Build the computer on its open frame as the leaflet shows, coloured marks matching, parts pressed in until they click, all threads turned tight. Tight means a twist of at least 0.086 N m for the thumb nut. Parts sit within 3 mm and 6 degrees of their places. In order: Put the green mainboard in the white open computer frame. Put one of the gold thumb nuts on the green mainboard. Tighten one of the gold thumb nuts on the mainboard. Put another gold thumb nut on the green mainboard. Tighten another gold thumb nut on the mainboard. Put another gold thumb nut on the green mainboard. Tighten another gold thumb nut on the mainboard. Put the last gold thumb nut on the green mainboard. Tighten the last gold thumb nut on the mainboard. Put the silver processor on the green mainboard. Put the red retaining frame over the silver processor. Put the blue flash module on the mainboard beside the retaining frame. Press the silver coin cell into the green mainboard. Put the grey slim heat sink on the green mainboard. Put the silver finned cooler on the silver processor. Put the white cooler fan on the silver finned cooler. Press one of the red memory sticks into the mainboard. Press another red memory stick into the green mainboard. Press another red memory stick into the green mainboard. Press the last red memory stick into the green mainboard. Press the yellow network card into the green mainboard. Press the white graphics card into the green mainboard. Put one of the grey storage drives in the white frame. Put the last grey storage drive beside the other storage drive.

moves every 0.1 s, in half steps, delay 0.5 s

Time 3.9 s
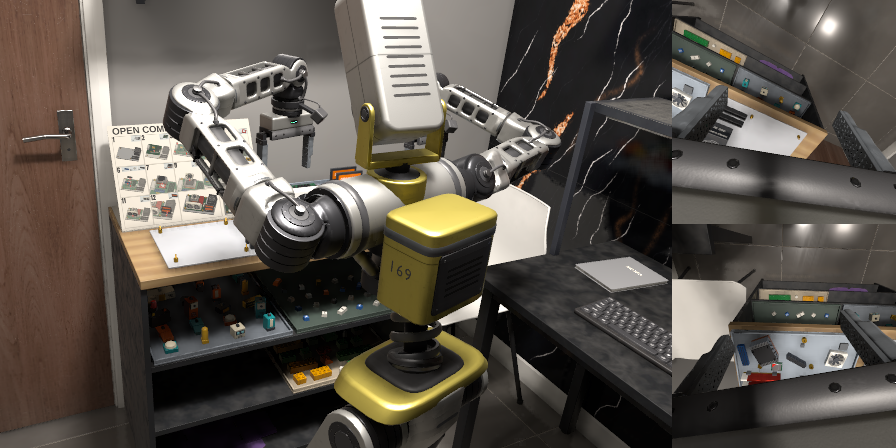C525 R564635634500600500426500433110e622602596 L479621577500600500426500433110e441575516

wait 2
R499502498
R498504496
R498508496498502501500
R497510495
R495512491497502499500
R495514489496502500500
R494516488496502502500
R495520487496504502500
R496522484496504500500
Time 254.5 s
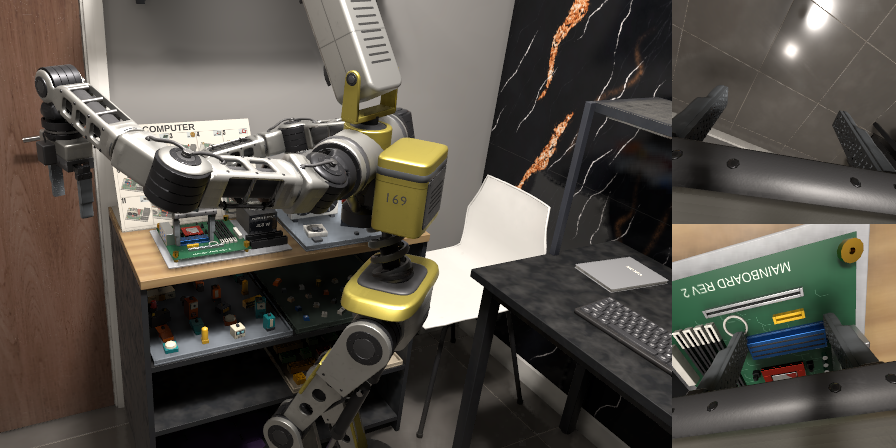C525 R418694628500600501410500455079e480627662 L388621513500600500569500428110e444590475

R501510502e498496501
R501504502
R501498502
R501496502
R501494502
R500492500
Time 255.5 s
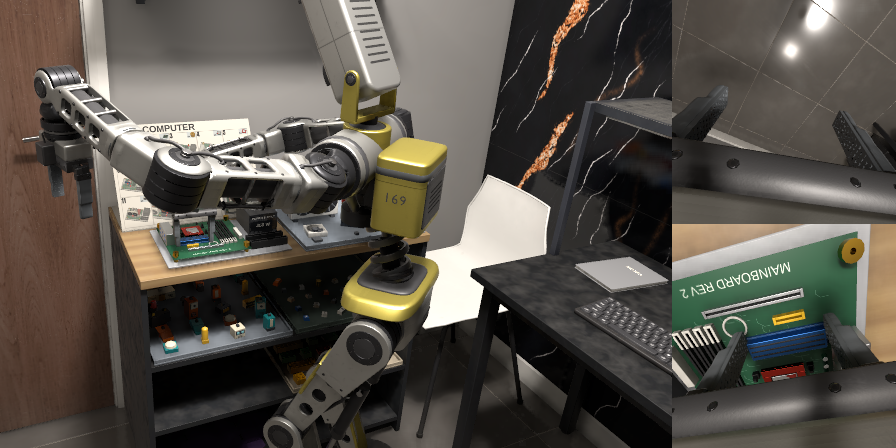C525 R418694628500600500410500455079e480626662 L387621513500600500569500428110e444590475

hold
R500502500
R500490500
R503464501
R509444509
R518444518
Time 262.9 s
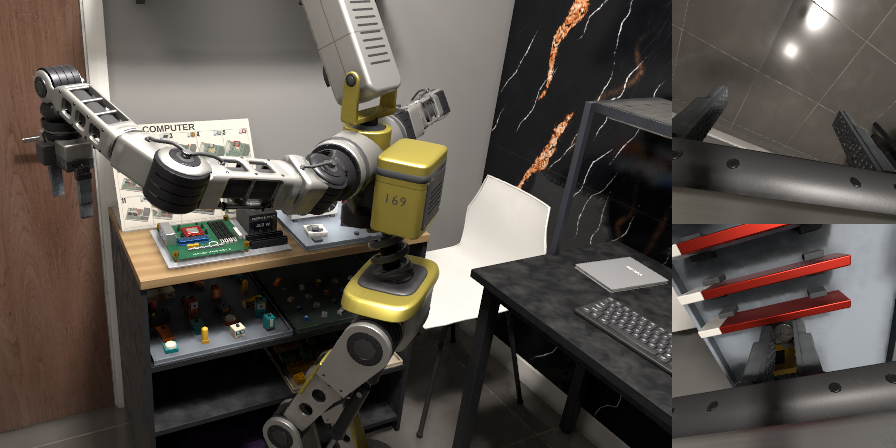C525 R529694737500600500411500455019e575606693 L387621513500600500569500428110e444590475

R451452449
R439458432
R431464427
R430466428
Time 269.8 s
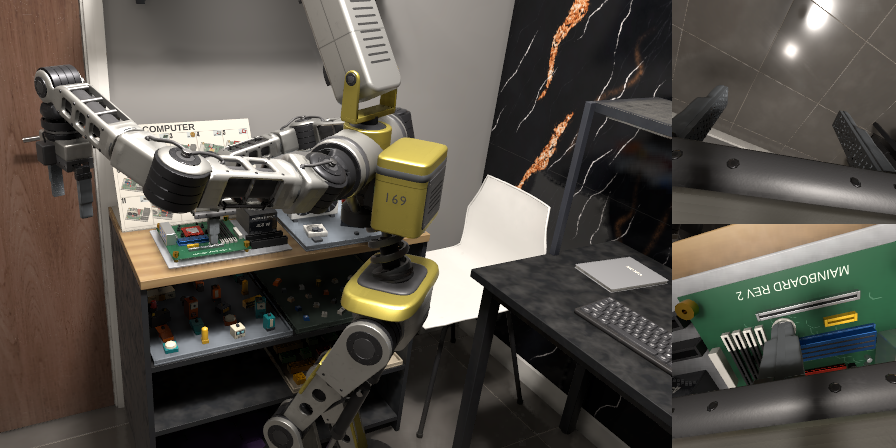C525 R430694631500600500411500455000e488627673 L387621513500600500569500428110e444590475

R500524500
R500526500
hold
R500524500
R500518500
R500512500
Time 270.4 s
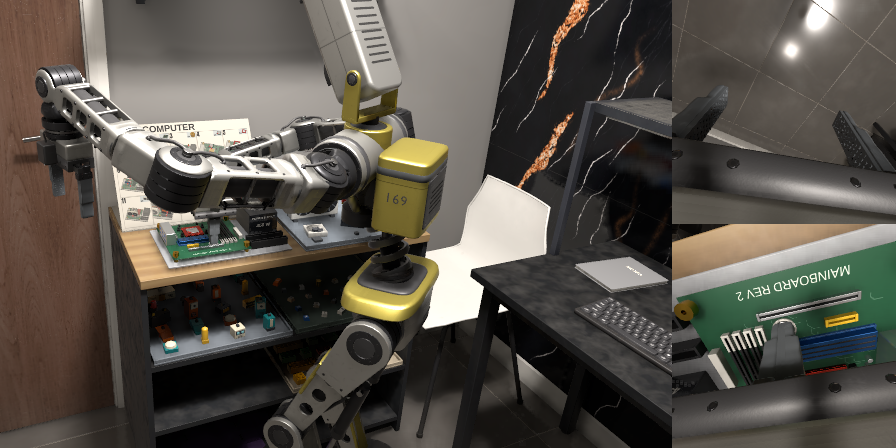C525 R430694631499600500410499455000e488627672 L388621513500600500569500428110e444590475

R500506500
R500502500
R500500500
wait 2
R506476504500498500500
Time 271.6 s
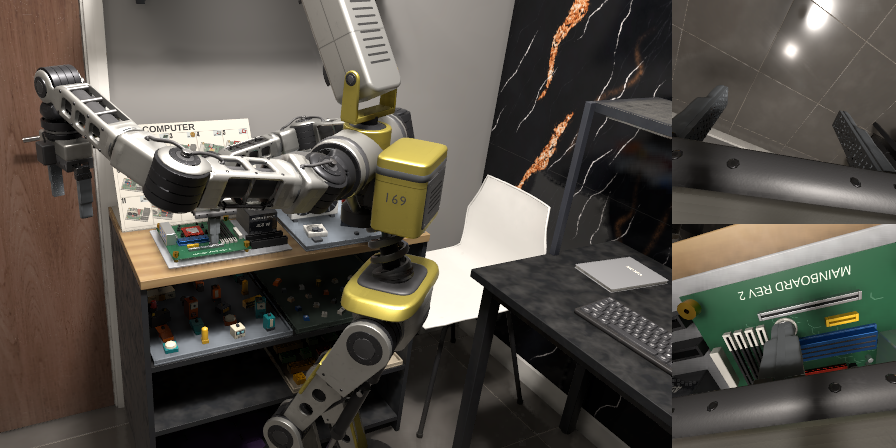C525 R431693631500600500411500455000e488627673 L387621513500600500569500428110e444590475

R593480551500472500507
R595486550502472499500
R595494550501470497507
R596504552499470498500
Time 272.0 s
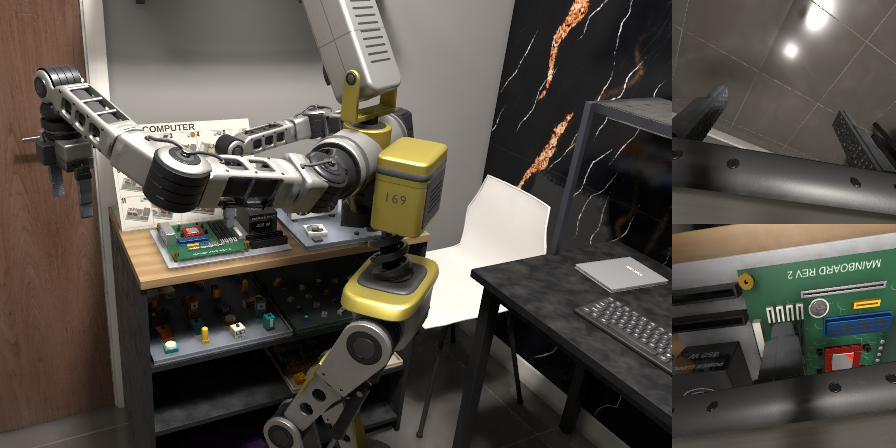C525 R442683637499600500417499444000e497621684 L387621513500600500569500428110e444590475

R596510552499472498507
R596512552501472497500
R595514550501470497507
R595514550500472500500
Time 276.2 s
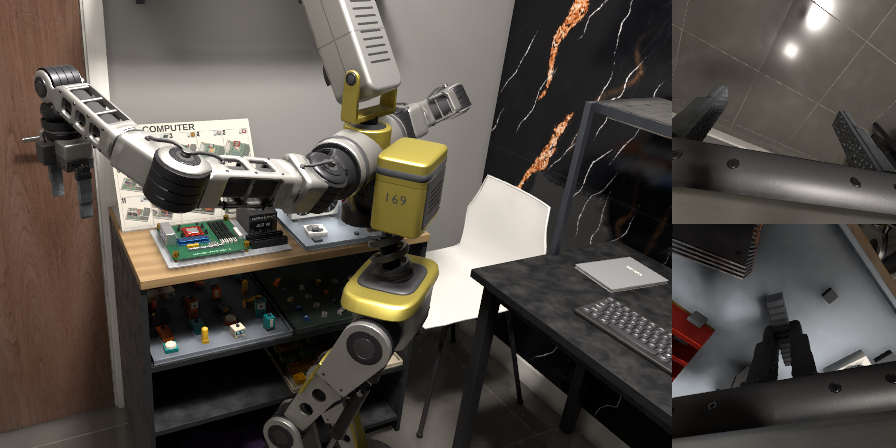C525 R526692683500600500490500401013e588600685 L387621513500600500569500428110e444590475

R407462480500488500500
R404466479500486500500
R402468480500486500500
R401468478501486502500e399516527
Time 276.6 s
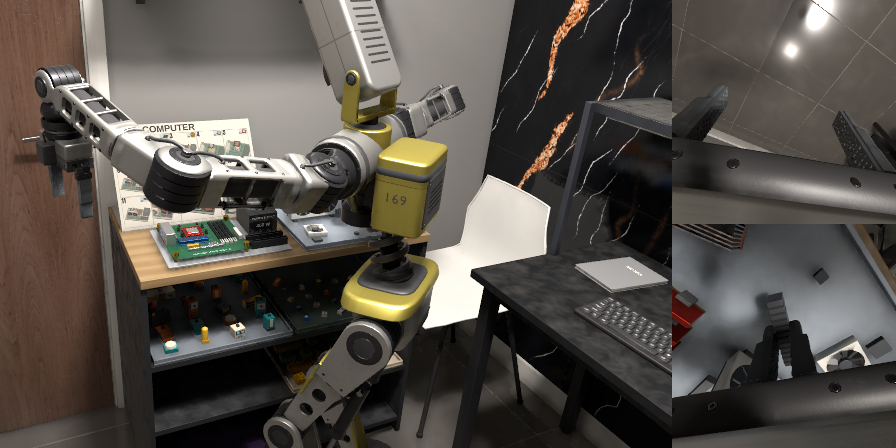C525 R519689681500600500493500400013e584601688 L387621513500600500569500428110e444590475

R401470478500486500500e396508520
R401474478500486500500
R400484479500486500500
R399492478501486502500
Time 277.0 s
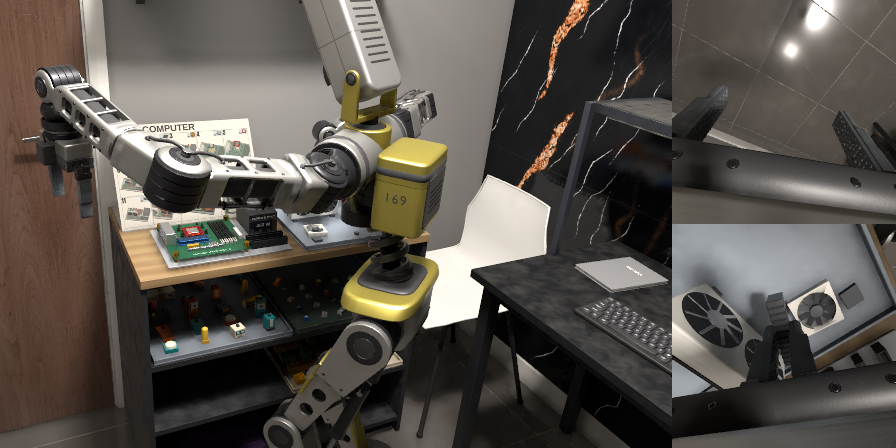C525 R501682677500600500502500400013e567608696 L387621513500600500569500428110e444590475

R397496478499486503500
R397498478499486503500
R397500478500486500500
R397502478500486500500e405502463
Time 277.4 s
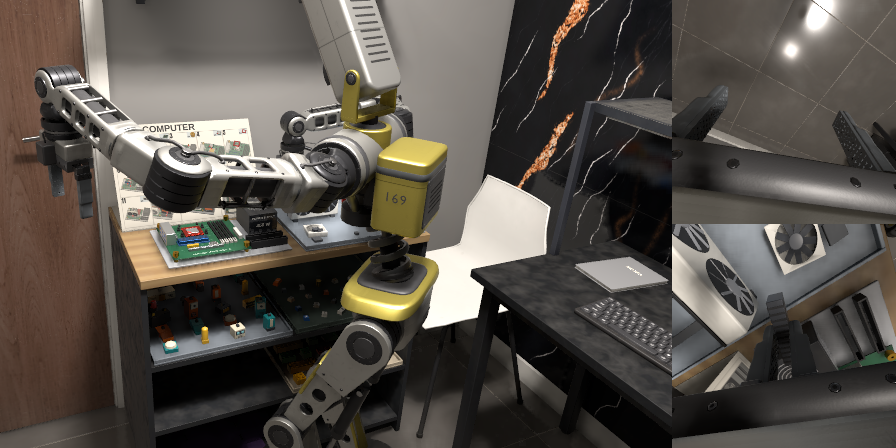C525 R476675672501600500514500401013e544611701 L387621513500600500569500428110e444590475

R397508478501486502500e411500458
R400516479501486502500e414506450
R402524480501488502500e416512442
R403532482501488502500
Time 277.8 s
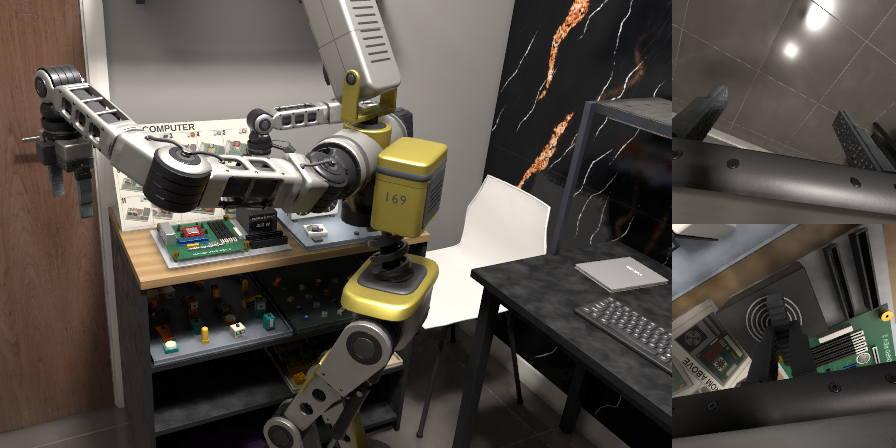C525 R456674667500600500523499403013e521613697 L387621513500600500569500428110e444590475

R409540484501488502500
R416542485501488502500
R436540488501490502500
R458532492501494502500
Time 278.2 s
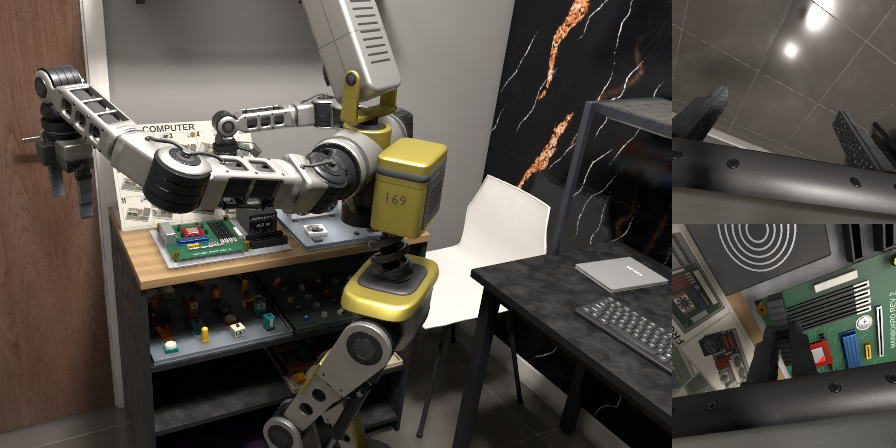C525 R434676662501600500533499406013e500614687 L387621513500600500569500428110e444590475

R479520499
hold
R499500503501500502500
hold
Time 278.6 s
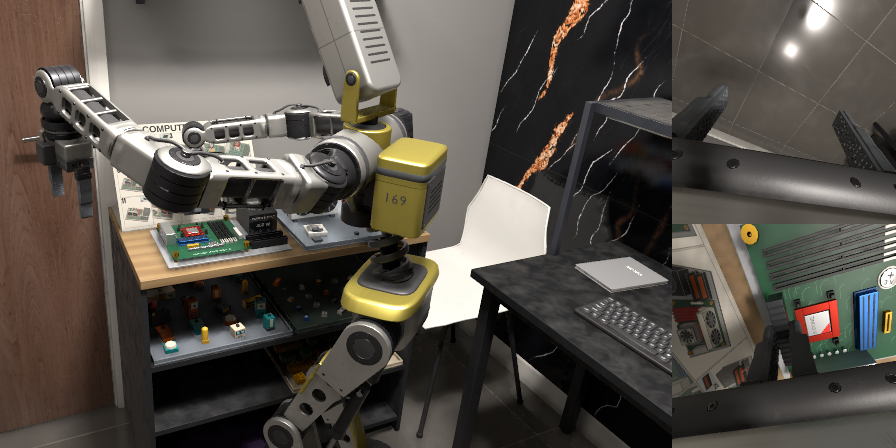C525 R412684657502600499543499410013e483619670 L387621513500600500569500428110e444590475

hold
R498508501
R498516501501498502500
R499516498
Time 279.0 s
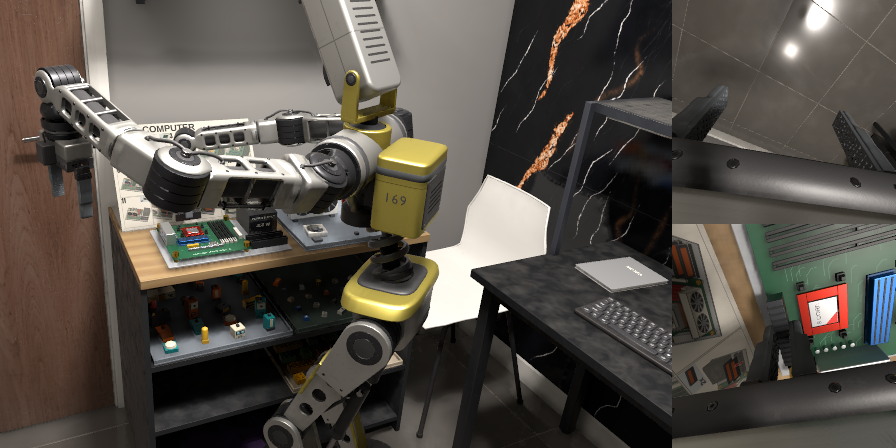C525 R408688656501600500544499410013e478621662 L387621513500600500569500428110e444590475

R500512500
R500512500
R500512500
R500510500
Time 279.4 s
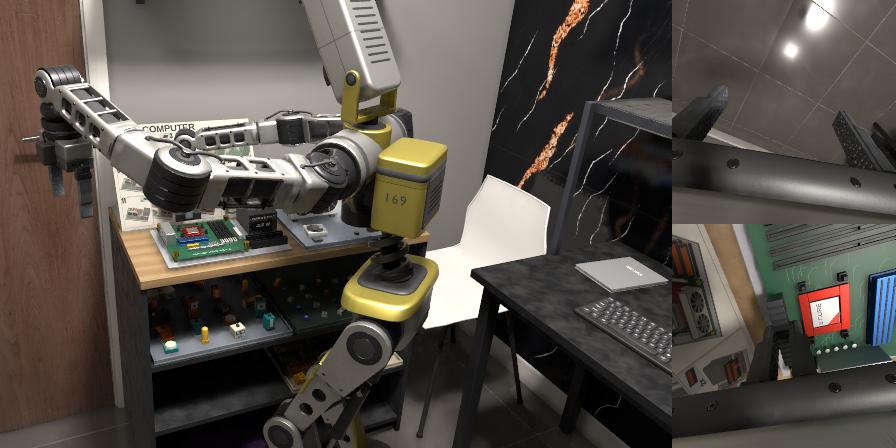C525 R407689657500600500544500410013e478621662 L387621513500600500569500428110e444590475

R501508502
R500504500
hold
hold
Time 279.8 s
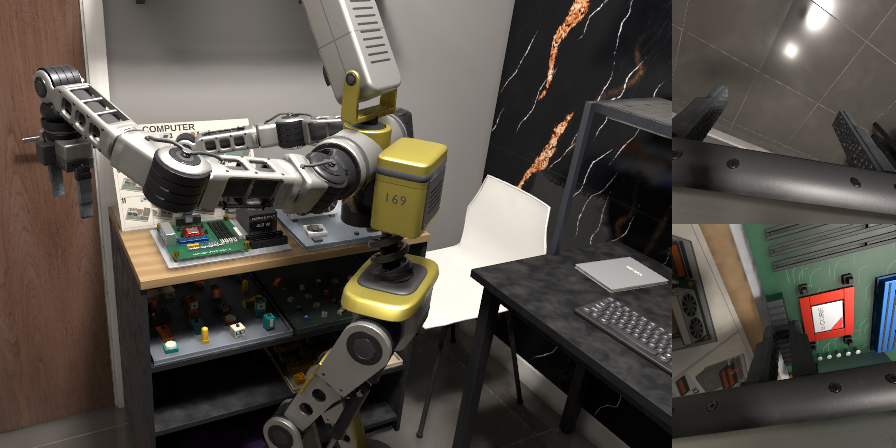C525 R407692656500600500545500411013e478623661 L387621513500600500569500428110e444590475

R501510502
R501514502
R501518502
R501522502
R501526502
R501528502
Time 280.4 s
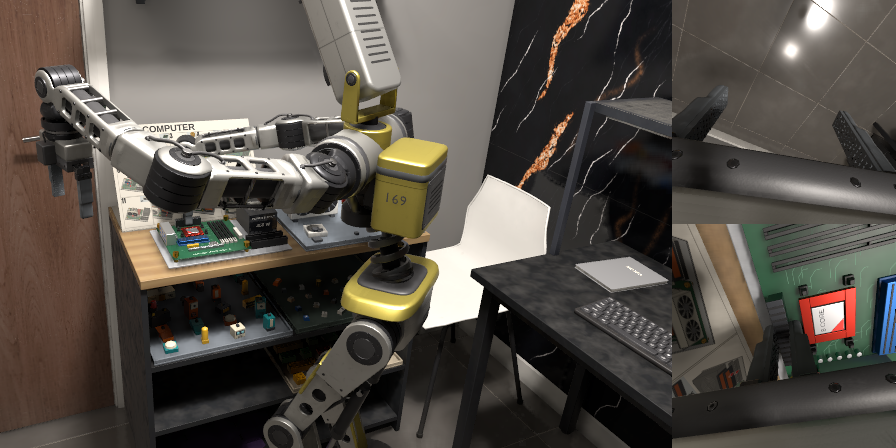C525 R407693656499600500545500411013e478623660 L387621513500600500569500428110e444590475

hold
hold
R501522502
R501514502
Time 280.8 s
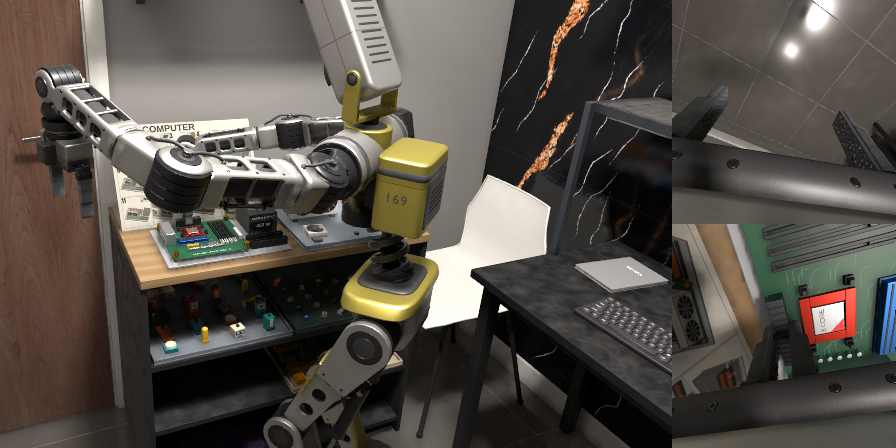C525 R407693656499600500545500411013e478623660 L388621513500600500569500428110e444590475

R501506502
R500502500
R500498500
R498496501
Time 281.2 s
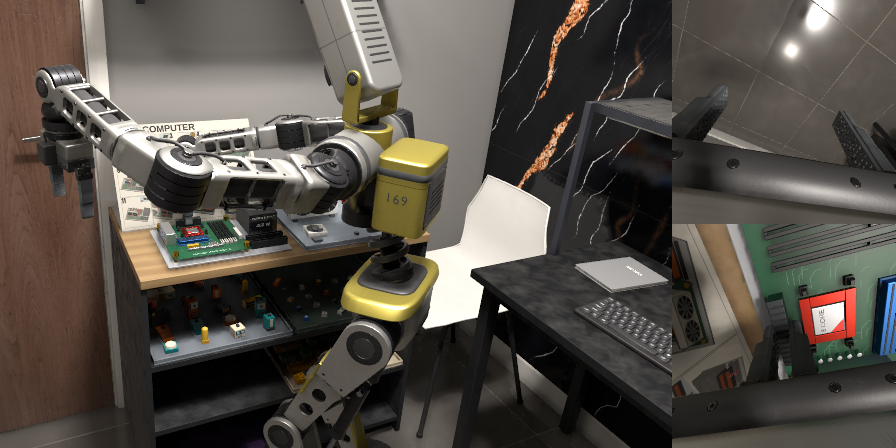C525 R408693656499600500545500411013e478624660 L388621513500600500569500428110e444590475

hold
hold
R500496500500500500510
R500496500500500500507
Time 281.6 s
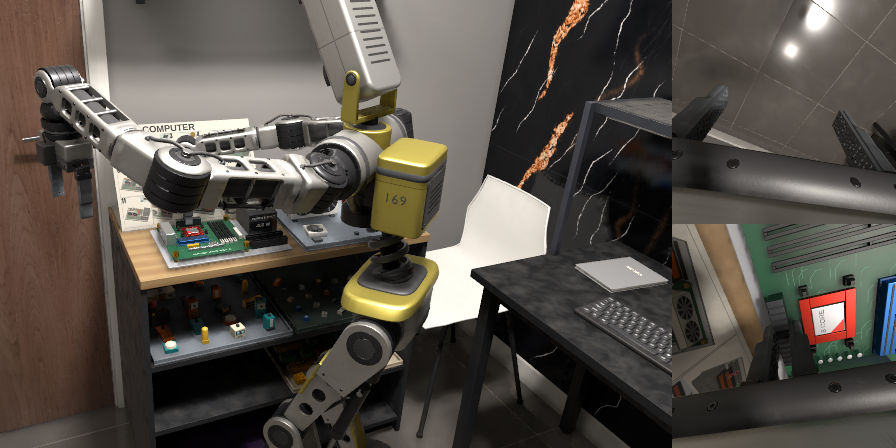C525 R408693656499600500545500411013e478624661 L387621513500600500569500428110e444590475

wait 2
R501496502
R506476504
R515456503500498500500e514472536
R535452507500496500500
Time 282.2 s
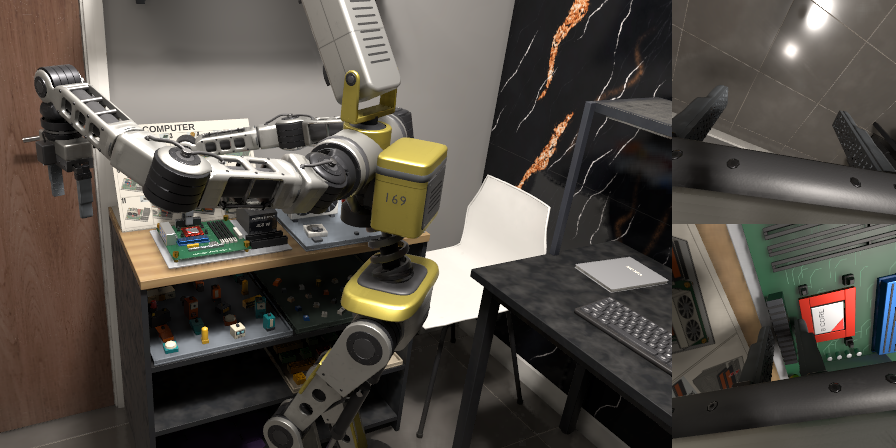C525 R407692656499600500545500411020e478623661 L387621513500600500569500428110e444590475

R558458513499496498500
R581468517499494498500
R594474522500492500500
R600478525500492500500
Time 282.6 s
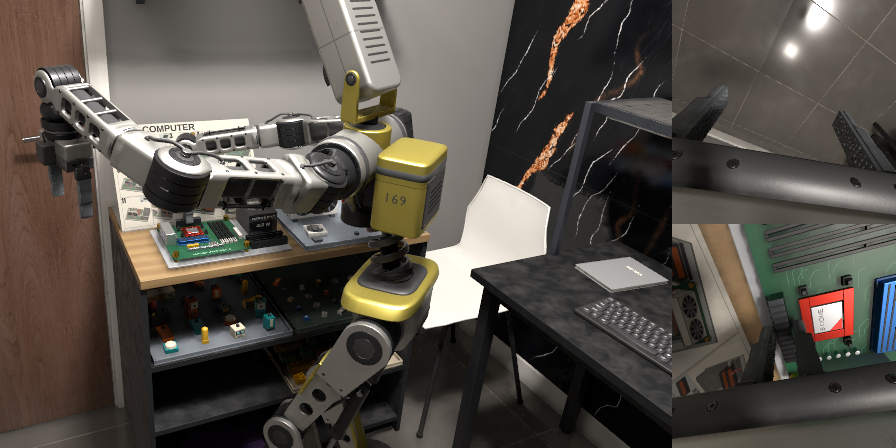C525 R408690657500600500545500411020e479622662 L387621513500600500569500428110e444590475

R601478527499492498500
R601478527499492498500e588484554
R600478530499492498503e592478548
R600480530499492498500
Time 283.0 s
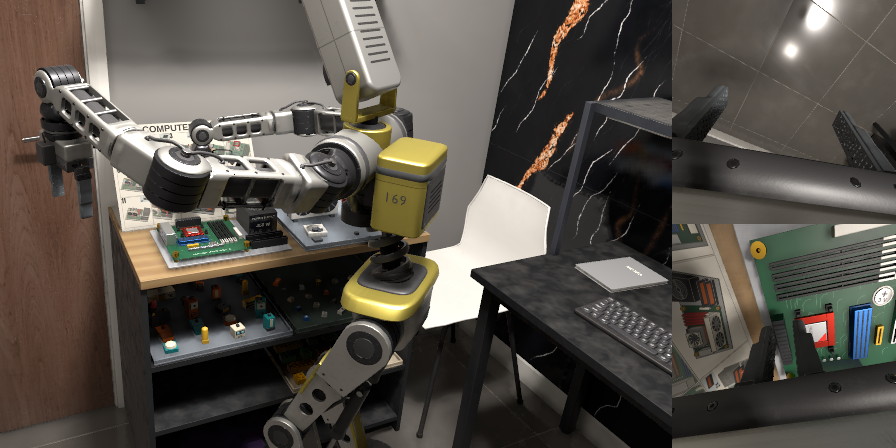C525 R420681659500600500548501412020e489617678 L387621513500600500569500428110e444590475

R600480530499492498514
R600480530499490498500
R600480530499490498514
R600482528499492498500
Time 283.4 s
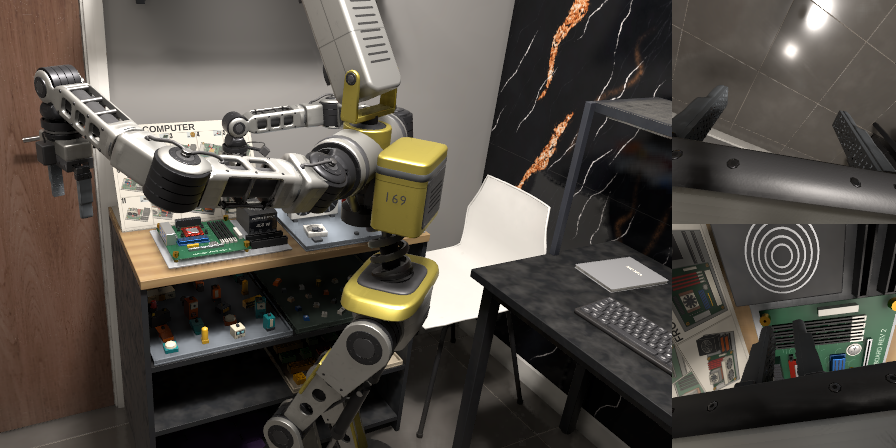C525 R442676665499600501553501415020e509614692 L387621513500600500569500428110e444589475

R601486527499492498515
R601492527499492498500
R603496526499492498514
R604500523500492500500
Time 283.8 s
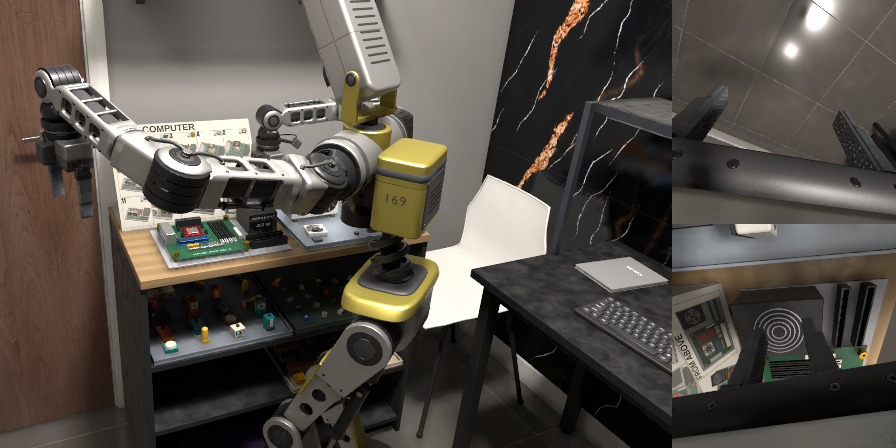C525 R461672671499600501558501419037e531611700 L387621513500600500569500428110e444590475

R603502522500492500513
R602502520501490497500
R603502517501490497500
R604510514499492498500e599482425
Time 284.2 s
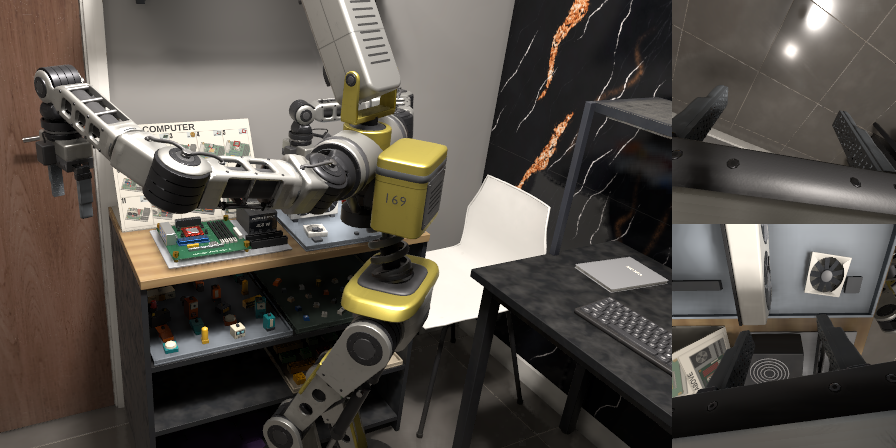C525 R486668678499600500564501423066e555608700 L387621513500600500569500428110e444590475

R604520510500492500500e587484415
R600530507500492500500e577480414
R598536504499492498500e563480416
R592540500500494500500e548478422
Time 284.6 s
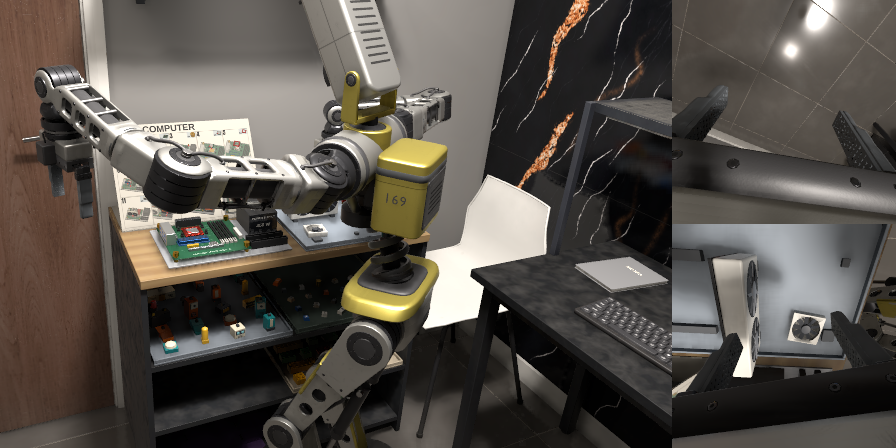C525 R509668683499600500569501428093e581605690 L387621513500600500569500428110e444590475

R584542498502494499500e540482428
R568534497502494499500
R547524496
R524512499
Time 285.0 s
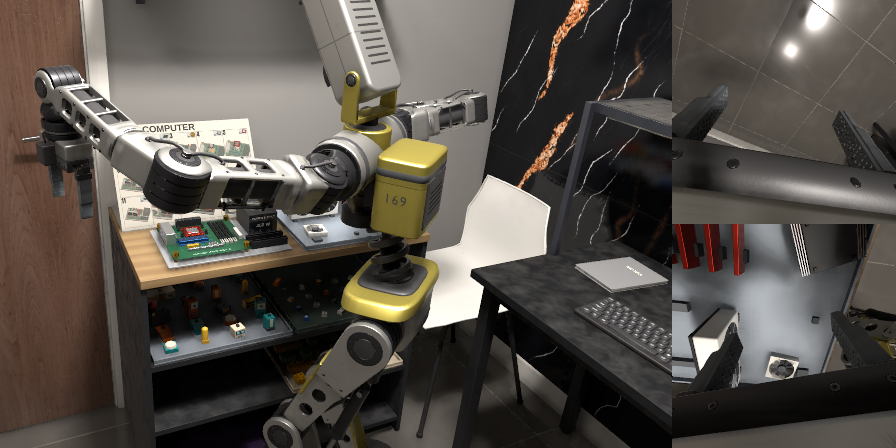C525 R529671686499600500573501432093e601601672 L387621513500600500569500428110e444590475

R507504501
hold
hold
R499516498499500498500
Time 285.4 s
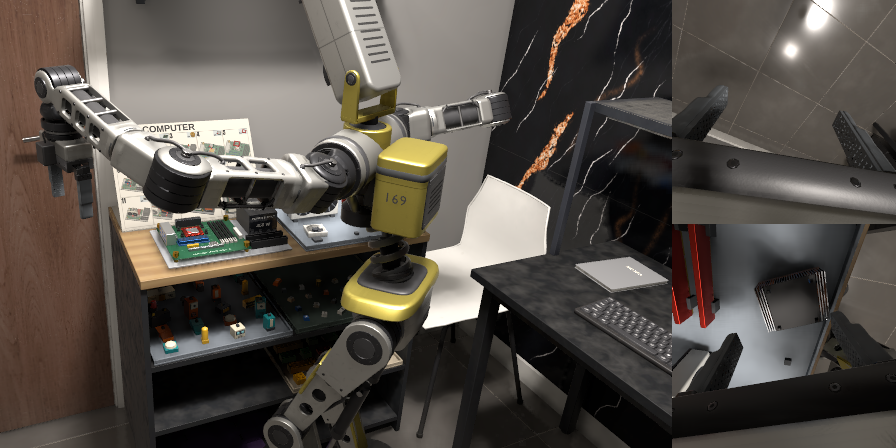C525 R550681685499600501577501436093e610597657 L387621513500600500569500428110e444590475

R497532499
R498536501e494514519
R498532501e497516513
R500530500500498500500
